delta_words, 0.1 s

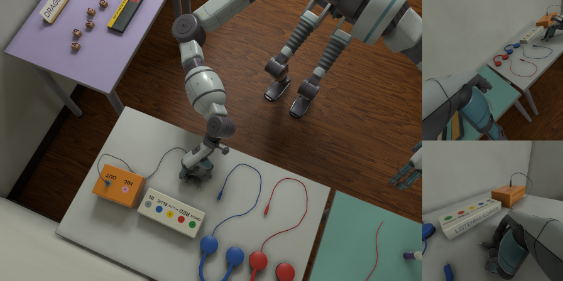R -52 1347 304, 10 81 -58, -99 1 -15, 11, tips 25 36 133, 26 80 135, 9 54 93. L 651 1104 301, 0 100 0, 61 0 79, 119, tips 21 13 152, 30 -130 154, 6 -130 154. Base. Camera 2106, 0 94 33, 100 0 0

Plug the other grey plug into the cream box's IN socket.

R down 2 tipaway 0 close 6t499504500i500495500m500500500 L right 0 tipaway 0 B500500500
